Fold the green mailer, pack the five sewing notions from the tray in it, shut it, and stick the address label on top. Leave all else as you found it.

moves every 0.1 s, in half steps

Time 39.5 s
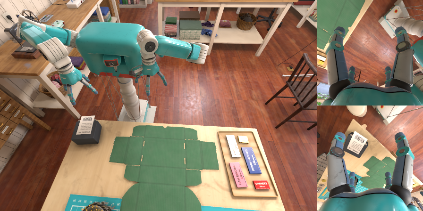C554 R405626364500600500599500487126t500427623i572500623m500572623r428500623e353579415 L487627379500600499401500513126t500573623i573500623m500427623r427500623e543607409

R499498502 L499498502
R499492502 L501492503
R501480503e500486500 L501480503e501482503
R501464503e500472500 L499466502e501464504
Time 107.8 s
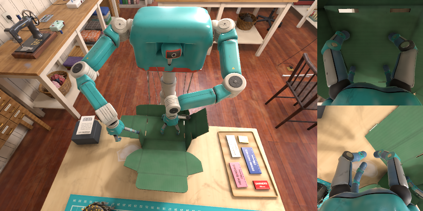C554 R442678334504600500600496504107t500480623i520500623m500599605r480500623e398623393 L513690351500600499566499425114t500560623i563500622m500432622r439500622e581624369

R462448587500522500500 Li493500501m500502500
R475466599500526500500 L502516507502500501500i492500501m500504500r504500501
R487490607502528501500 L502518507m500505501
R495508610503528499500 Li491500502m500506501r505500501
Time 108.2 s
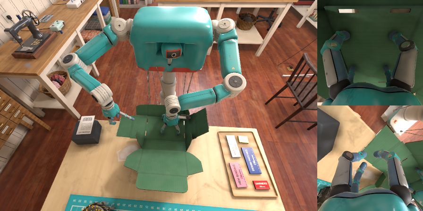C554 R436671355503600499599497486107t500480623i520500623m500599605r480500623e383620406 L513690351500600499566499425115t500561623i563500622m500433622r438500622e581624369

R499514611501528498500 Lt500499500i490500503m500507502
R499514611500528500500 Lm500509502r506500502
R499516611502526501500 Li489500503m500510502
R497530602503524499500 Lt500498500i488500503m500511502r507500502
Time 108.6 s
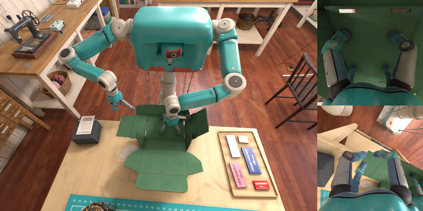C554 R436674376503600498595496468107t500480623i520500623m500599605r480500623e374621421 L513690351500600499566500425113t500561623i563500622m500434622r438500622e581624369

R497546589503522499500 Lm500511502
R504558573502518501500 Li487500503m500511502r508500502
R514560555500514500500 Lm500511501
R535544524 Lt500499500i486500502m500512501r509500502
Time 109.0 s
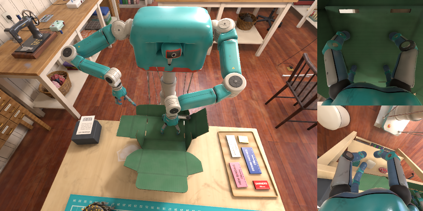C554 R437686396503600498588496453107t500480623i520500623m500599605r480500623e372626431 L513690351500600500566500425108t500560623i562500623m500438623r438500623e581624369

R550520493
R539494464502494501500 Li485500502r510500502
R514478448502486501500 Lm500509502
R498474439500480500500 Li485500502r511500502
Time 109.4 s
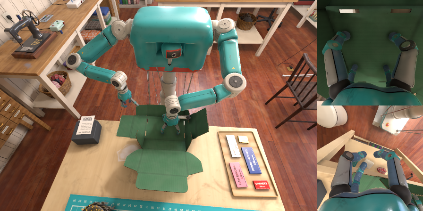C554 R444687390503600499590497456107t500480623i520500623m500599605r480500623e378632423 L513690351499600500566500425104t500559623i562500623m500441622r438500623e581624369

R496476434500478500500 Li484500502
R505482432500476500500m500500499 Li484500502m500507502r511500502
R515486433500476500500m500500499 Li484500502r511500502
R526486437500474500500m500500499 Lm500506502r512500502
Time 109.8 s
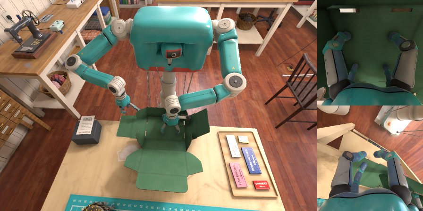C554 R445684378503600499596497471103t500480623i520500623m500596608r480500623e382629414 L513690351499600500566501425103t500559623i561500623m500443623r439500623e581624369

R536484444498472499500m500498501 Lt500500501i484500502m500505502
R551486464498474499500m500501499
R558488483500480500500m500505496 Lm500504501r511500501
R540494494500490500500 Lm500503501
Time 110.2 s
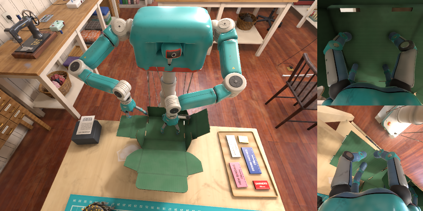C554 R454681368503600500599497490100t500480623i520500623m500592611r480500623e390630403 L512690351499600500566501425102t500559624i559500623m500443624r441500624e581624369

R515496499 Lm500502501
R502498501500500500500m500505496 L504518501t500500499
Rm500505496 Lm500501500r508500501
Rm500505495 Lr507500501
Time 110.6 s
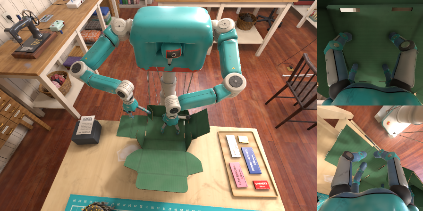C554 R457681368503600500600497493106t500480623i520500623m500599606r480500623e392630402 L512690351499600501566501425102t500559623i558500623m500444624r443500623e581624369

R491498501501500498500m500502498 Li487500501m500499500
R459502510m500499501 Lr506500501
R431506524500508494500m500499501
R433506546496530486500 Li488500501m500498500
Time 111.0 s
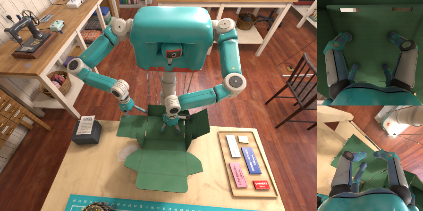C554 R450682371506600500599494491107t500480623i520500623m500600605r480500623e385629409 L512690351499600500566501425102t500559623i558500623m500443624r443500623e581624369

R449506562491548481500m500498501 Lm500497500r505500501
R460504567492558479500m500498501
R466508567491560476500 Lm500496500r504500501
R477526560488558477500m500501499 Li489500502
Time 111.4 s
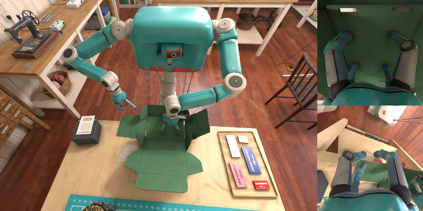C554 R440684384519597488586478454103t500480623i520500623m500596608r480500623e371626432 L512690351499600500566501425102t500559623i558500623m500443624r443500623e581624369

R486546550486554479500 Lm500495500r503500501
R495562542483552480500 Lm500495499
R499568537481550481500 Li490500502m500494499r502500501
R502572528484540484500
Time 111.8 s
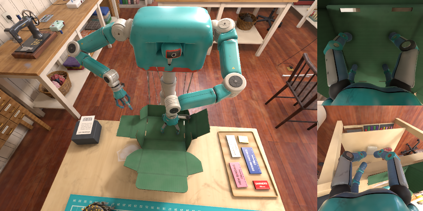C554 R439696394525591467557459429104t500480623i520500623m500597607r480500623e369631454 L512690351499600500566501425106t500559623i558500623m500439623r443500623e581624369

R501572515487526489500 Lm500500499
R500572500491512495500 L504518501i491500501m500502500r502500500
R502564486495504496500 Lr501500500
R508542461 Li492500502
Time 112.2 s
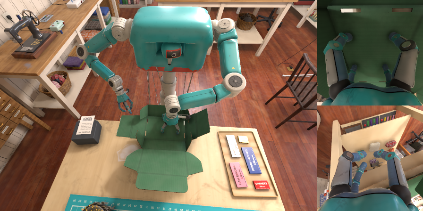C554 R439711394526587458545450426104t500480623i520500623m500597607r480500623e375642463 L513690351500600500566500425106t500559623i557500623m500439623r442500623e581624369

R512516441 Lr501500501
R509482444501496503500 Li493500502
R504454459505492504500 L504518501
R499434477507486504500 Li494500501r500500501
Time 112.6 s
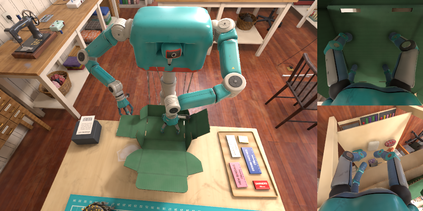C554 R441709384526588459547452426104t500480623i520500623m500597607r480500623e376644453 L513690351500600500566500425106t500559623i558500623m500440623r442500623e581624369

R499422485508480507500m500502498
R502418486512476510500m500503497 Lm500501500
R509418484513474511500m500504496 Li495500501r500500501
R520420483513470511500m500505496 Li495500502r499500501
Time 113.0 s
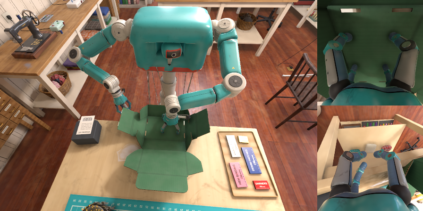C554 R442693381526592471563461432104t500480623i520500623m500597607r480500623e372633441 L513690351500600500566500425106t500559623i557500623m500440623r442500623e581624369

R529424480515468513500 Li496500502
R541434475514466515500
R553442473514464517500m500504496 Li497500502
R563454474514466521500m500502498 Lr498500501
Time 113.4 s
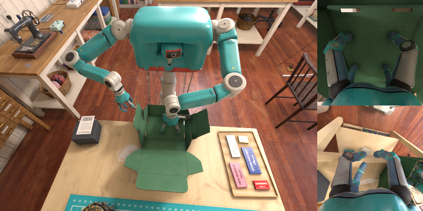C554 R448681378522596485579474445106t500480623i520500623m500599606r480500623e377629421 L513690351500600500566500425105t500559623i558500623m500440623r442500623e581624369

R569464474514470523500m500500499
R574480473512470523500m500497502 Li497500501
R571492474510474522500m500496503 Li498500501r497500500
R545498485504484514500m500499500 Lr496500500
